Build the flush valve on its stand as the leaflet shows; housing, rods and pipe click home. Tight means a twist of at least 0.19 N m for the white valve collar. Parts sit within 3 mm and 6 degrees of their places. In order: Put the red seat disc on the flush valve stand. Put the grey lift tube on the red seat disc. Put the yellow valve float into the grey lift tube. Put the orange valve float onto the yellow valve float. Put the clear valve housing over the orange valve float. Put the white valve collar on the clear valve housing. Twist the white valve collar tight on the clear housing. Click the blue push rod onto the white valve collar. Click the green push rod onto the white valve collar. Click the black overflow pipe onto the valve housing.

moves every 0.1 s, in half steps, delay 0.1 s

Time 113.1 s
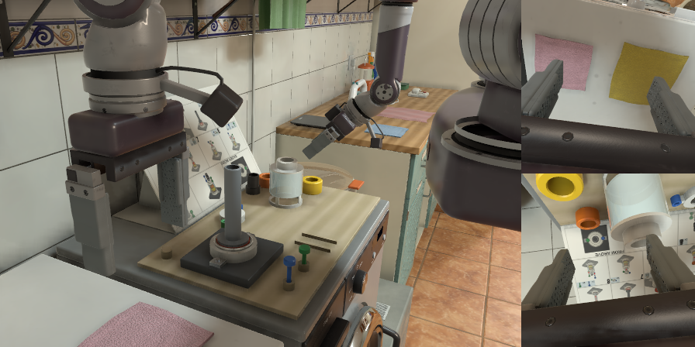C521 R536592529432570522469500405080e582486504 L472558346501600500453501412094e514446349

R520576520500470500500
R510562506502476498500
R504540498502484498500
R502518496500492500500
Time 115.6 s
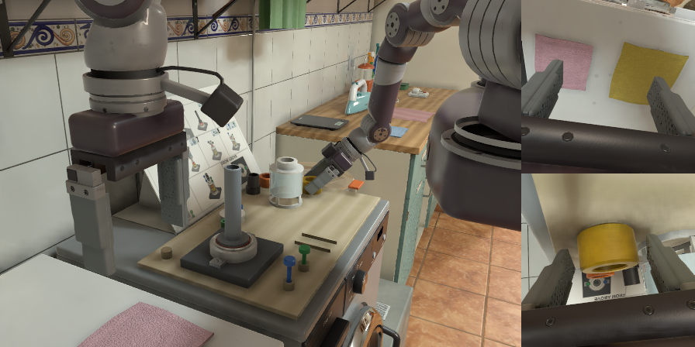C521 R534618538430571506491500400065e583512510 L472558347501600500453500412094e514446349

R502498498500500500460
R502498500500500500490
R500498500500500500490
R500498498502500500490
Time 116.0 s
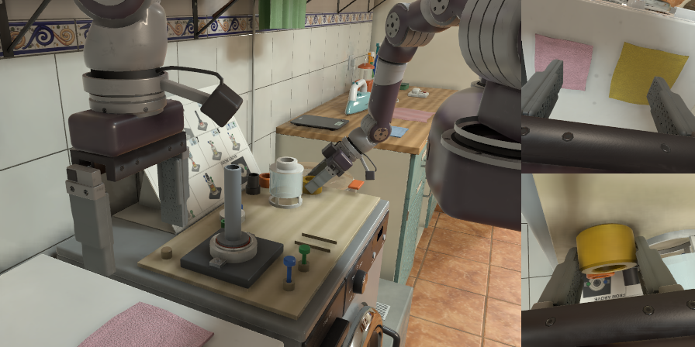C521 R534618538430571506491500400056e583512510 L472558347501600500453500412094e514446349

hold
R502498498
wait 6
R502498500
hold
hold
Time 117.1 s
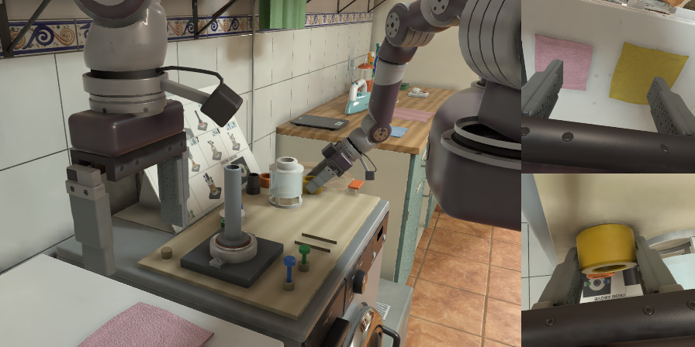C521 R534618538430571507491500400056e583512510 L472558347501600500453500412094e514446349

hold
R502472498500502500500
R502442500500506500500
R500412500500512500500
R500396498500516500500
